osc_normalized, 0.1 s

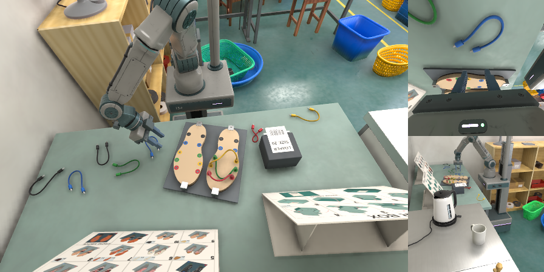R 432 -128 869, 7 47 -88, -99 14 -1, 40. Camera 884 64 1516, -57 -2 -82, 8 99 -8

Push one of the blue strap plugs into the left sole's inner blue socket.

[-0.031, -0.051, -0.002, 0.081, -0.021, -0.152, 0.21]
